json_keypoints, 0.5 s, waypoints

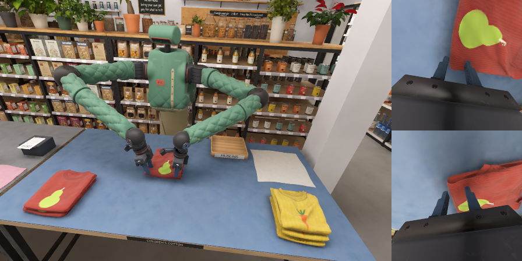R 774 45 45, -7 23 -97, -100 1 7, 39. L 775 193 45, -7 -13 -99, -100 1 7, 38. Base. Camera 1505 323 711, -87 -5 -49, -9 100 5
{"right": {"points": [782.8, 18.0, 161.1, 803.8, 44.9, 42.4, 745.2, 45.3, 46.7]}, "left": {"points": [784.1, 208.5, 163.4, 746.3, 193.0, 46.8, 804.5, 192.4, 42.6]}, "base": [0.0, 0.0, 0.000]}

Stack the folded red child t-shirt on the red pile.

{"right": {"points": [782.0, 16.7, 136.4, 803.1, 43.7, 17.7, 744.5, 44.1, 21.9]}, "left": {"points": [782.6, 209.3, 138.8, 744.7, 193.9, 22.3, 803.0, 193.3, 18.1]}}
